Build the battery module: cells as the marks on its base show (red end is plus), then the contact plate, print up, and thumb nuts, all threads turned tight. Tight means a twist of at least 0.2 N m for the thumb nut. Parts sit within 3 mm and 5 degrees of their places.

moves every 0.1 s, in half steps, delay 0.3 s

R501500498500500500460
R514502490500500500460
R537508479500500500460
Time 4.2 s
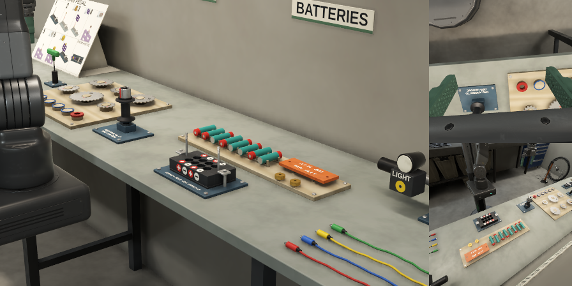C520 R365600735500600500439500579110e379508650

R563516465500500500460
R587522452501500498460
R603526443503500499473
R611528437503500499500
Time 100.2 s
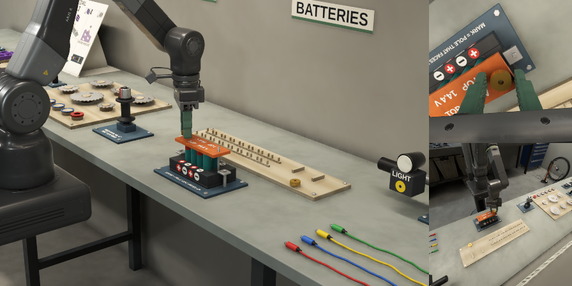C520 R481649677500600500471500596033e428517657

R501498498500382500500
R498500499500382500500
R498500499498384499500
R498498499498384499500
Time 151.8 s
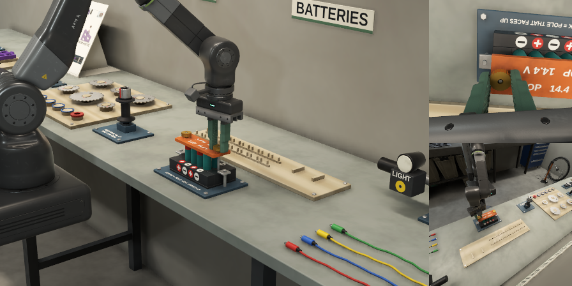C520 R501650651500600500434500575024e441521646

R496500499500610500500
R496500501500610500500
R496500501500608500500
R496500501500608500500
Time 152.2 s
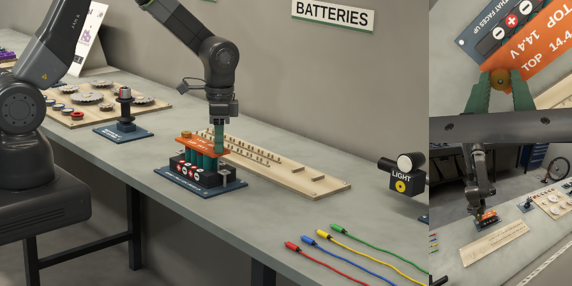C520 R501650651500600500510500600024e441521646

R496500501500608500500
R496500501500608500500
R496500501500608500500
R497500501500610500500
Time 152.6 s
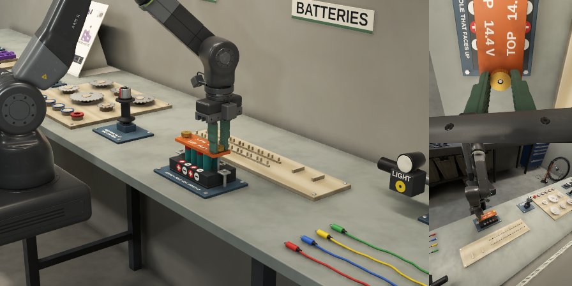C520 R501650651500600500586500551024e441521646

R497500501500610500500
R497500501500608500500
R497500501500604500500
R497500501500586500500
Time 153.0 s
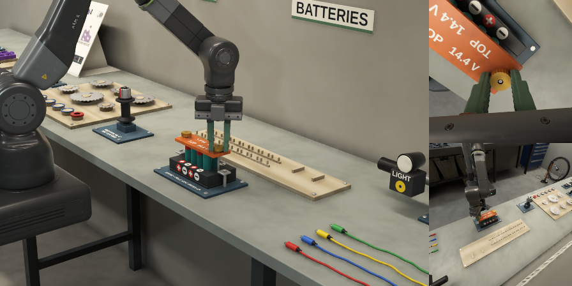C520 R501650651500600500598500481024e441521646

R497500501500562500510
R497500501500532500509
R497500501500510500500
hold
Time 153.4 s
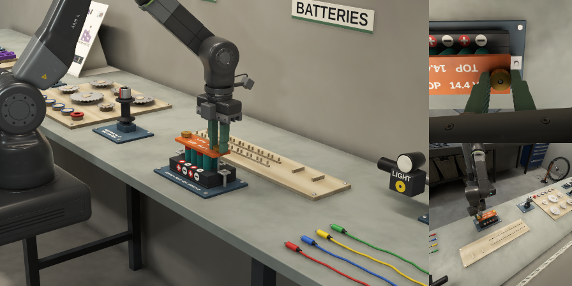C520 R501650651500600500563500422024e441521646

hold
hold
hold
R498498499
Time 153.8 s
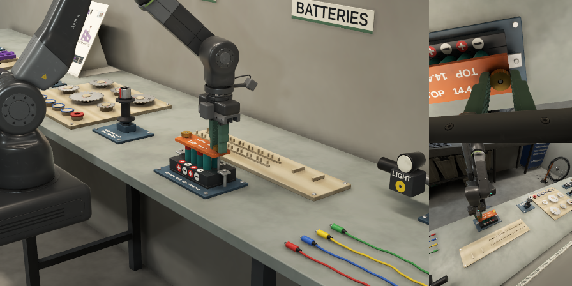C520 R501650651500600500555500416024e441521646

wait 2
R498498499500468500500
R498498499500436500500
R498498499500412500500
R498498499500396500500
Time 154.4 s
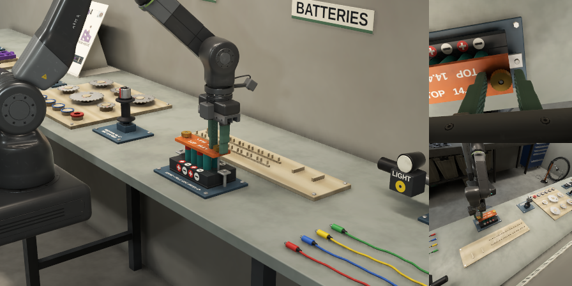C520 R501650651500600500555500417033e441521646

R498498499500390500500
R498498499500390500500
R498498499500388500500
R496498499500388500500
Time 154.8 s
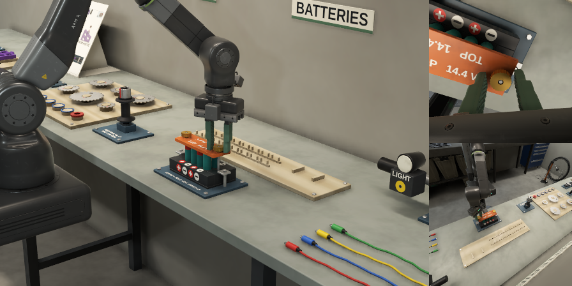C520 R501650651500600500594500465033e441521646

R496498499500388500500
R498498499500390500500
R498498499500390500500
R498498499499388502500
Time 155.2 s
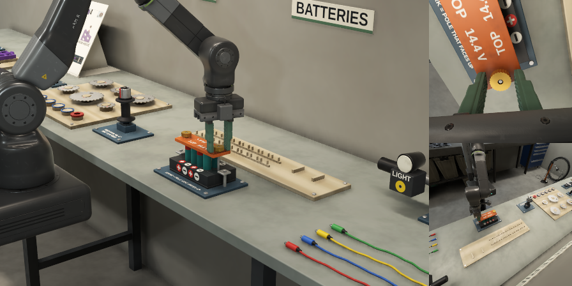C520 R501650651500600500588500548033e441521646

R498498499499388502500
R498500499500388500500
R498500499502390501500
R498498499500390500500
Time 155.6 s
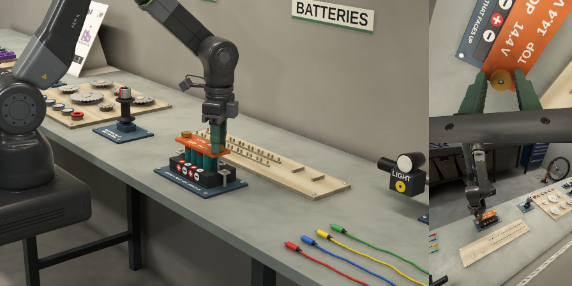C520 R501650651500600500522500597033e441520646

R498498499500388500500
R497498501500388500500
R498498499500390500500
R498498499500392500500
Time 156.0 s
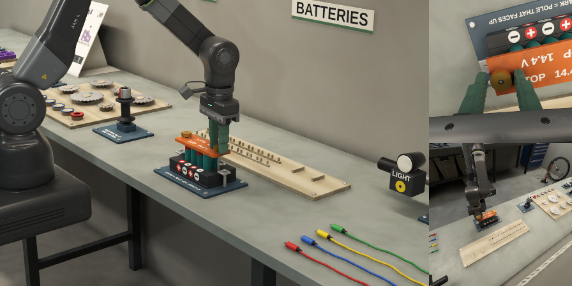C520 R501650651500600500442500581033e441521646

R498500499500412500500
R498500499500438500477
R498498499500466500500
hold
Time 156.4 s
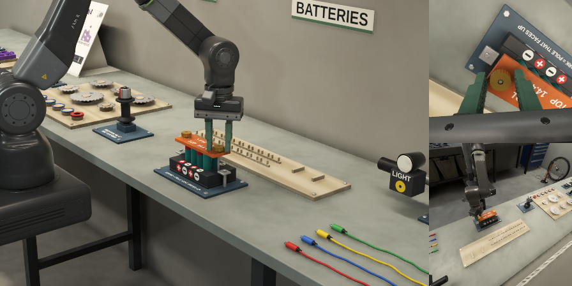C520 R501650651500600500401500511033e441520646

hold
hold
hold
hold
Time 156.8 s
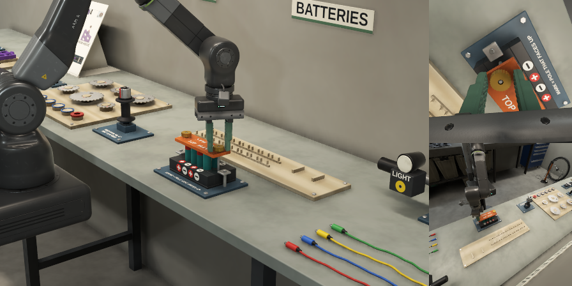C520 R501650651500600500402500481025e441521646

hold
R498498499500530500500
R498498499500564500500
R498498499500586500500
R498498499500600500500
R498498499500608500500
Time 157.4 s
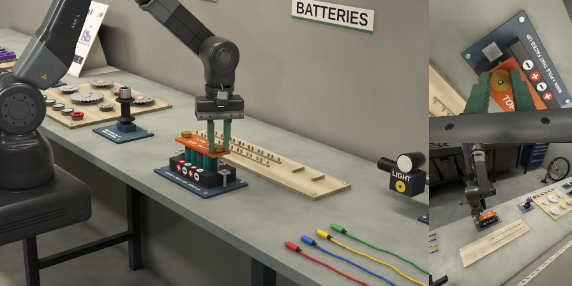C520 R501650651500600500400500491025e441521646

R498498499498610499500
R498498499498610499500
R498498499501608498500
R498498499501610498500
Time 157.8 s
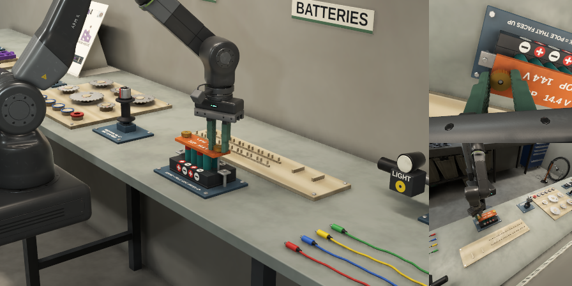C520 R501650651500600500419499559025e441521646

R498498499500612500500
R498498499500612500500
R498500499500610500500
R498500499500610500500
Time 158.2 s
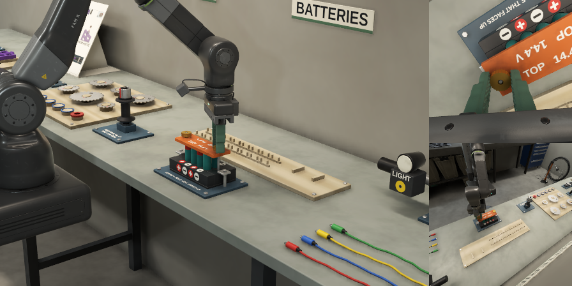C520 R501650651500600500488500599025e441520646

R498498499500612500500
R496498499498610499500
R496498499498610499500
R498498499501612498500
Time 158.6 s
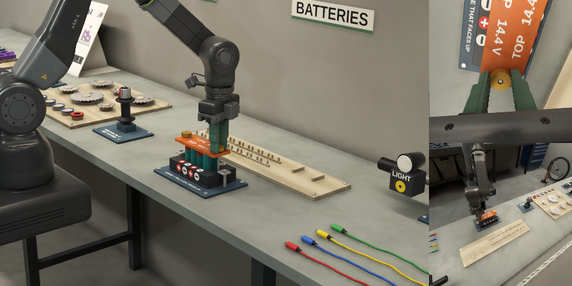C520 R501650651500600500566500576025e441521646

R498500499501610498500
R498498499500612500500
R498498499500608500500
R498498499500588500500
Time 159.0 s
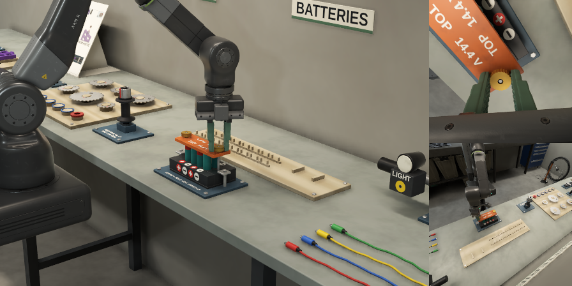C520 R501650651500600500600500503025e441521646

R498498499500564500500
R498500499498534499500
hold
hold
